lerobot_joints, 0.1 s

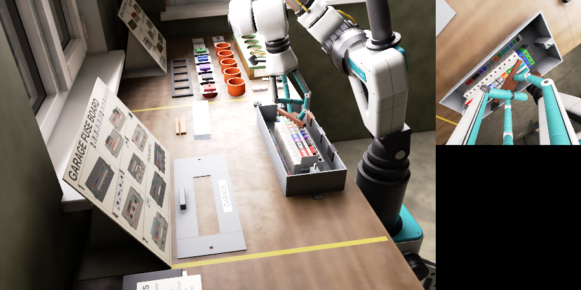R joints 153 18 -111 114 -39 75 57, 345 51 111, -22 -1 -98, -91 -35 20, 43, tips 0 39 171, 19 10 201, -20 10 201. Torso joints 132. Base. Camera 625 982 666, -6 -83 -56, -99 11 -6
{"j1.pos": 153.0, "j2.pos": 18.4, "j3.pos": -110.6, "j4.pos": 113.6, "j5.pos": -38.8, "j6.pos": 75.0, "j7.pos": 57.0, "grip.pos": 24, "thumb_x.pos": 0.0, "thumb_y.pos": 39.3, "thumb_z.pos": 170.7, "index_x.pos": 19.2, "index_y.pos": 9.5, "index_z.pos": 201.3, "middle_x.pos": -19.8, "middle_y.pos": 10.2, "middle_z.pos": 201.3, "t1.pos": 132.5, "forward.pos": 0.0, "left.pos": 0.0, "turn_left.pos": 0.0}

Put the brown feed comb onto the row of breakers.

{"j1.pos": 153.7, "j2.pos": 13.7, "j3.pos": -109.1, "j4.pos": 115.0, "j5.pos": -35.3, "j6.pos": 70.8, "j7.pos": 77.8, "grip.pos": 16, "thumb_x.pos": 0.0, "thumb_y.pos": 39.3, "thumb_z.pos": 170.7, "index_x.pos": 12.5, "index_y.pos": 7.8, "index_z.pos": 199.1, "middle_x.pos": -12.4, "middle_y.pos": 9.2, "middle_z.pos": 199.8, "t1.pos": 132.0, "forward.pos": -0.1, "left.pos": 0.1, "turn_left.pos": 0.0}
